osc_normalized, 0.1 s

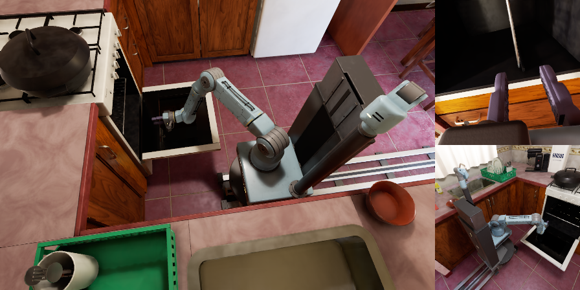R 622 -350 502, 100 0 -3, -3 0 -100, 36. Camera 394 437 1626, -9 -45 -89, -99 15 2

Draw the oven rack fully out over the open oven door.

[0.144, 0.009, -0.002, 0.007, -0.018, 0.009, 0.01]
